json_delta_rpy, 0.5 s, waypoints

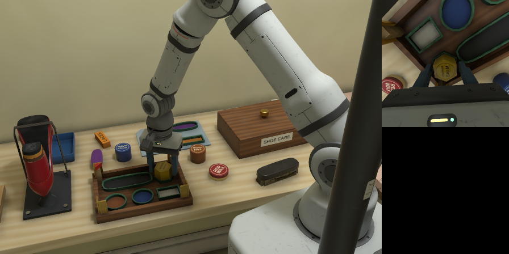R 501 207 37, 0 0 -100, 67 75 0, 59. Base. Camera -360 538 769, 75 -37 -54, -46 -89 -2

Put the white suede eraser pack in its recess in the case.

{"arm": {"position": {"x": 2.9, "y": -10.4, "z": 52.1}, "rotation": {"roll": 0.0, "pitch": 0.0, "yaw": 0.3}}}
